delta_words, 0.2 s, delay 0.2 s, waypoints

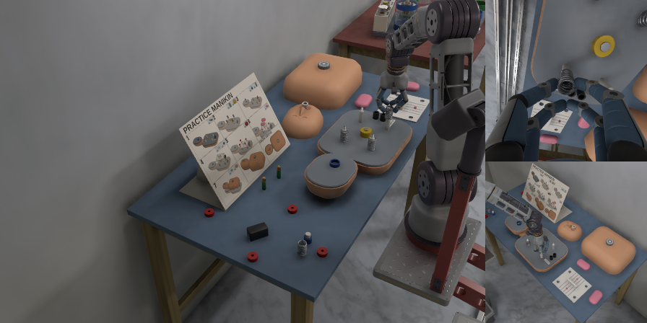R 477 969 1594, 2 99 12, -98 0 19, 21, tips 19 -18 147, 18 19 147, -18 7 142, -18 -6 142. Base. Camera 1108, -3 60 80, 100 5 0

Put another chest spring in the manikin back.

R down 7 close 14t500512495i500482493m500496498r500504498 B500499500
